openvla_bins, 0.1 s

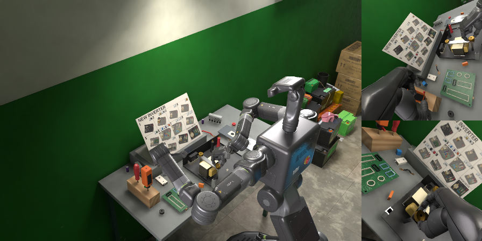R 203 245 1840, 0 82 57, -84 -31 44, 7, tips 6 31 123, 17 62 126, 7 45 63, -10 43 56, -22 41 51. L -76 235 1584, 1 82 57, 6 57 -82, 20, tips 17 -22 107, 17 -72 108, 6 -43 74, -10 -40 66, -21 -39 59. Base. Camera 1375, -1 -82 -57

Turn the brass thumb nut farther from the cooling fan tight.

128 128 128 128 129 129 0 128 128 128 128 128 128 128 128 128 128 128 128 128 128 128 128 128 128 128 128 128 56 128 128 128 128 128 128 128 128 128 128 128 128 128 128 128 128 128 128
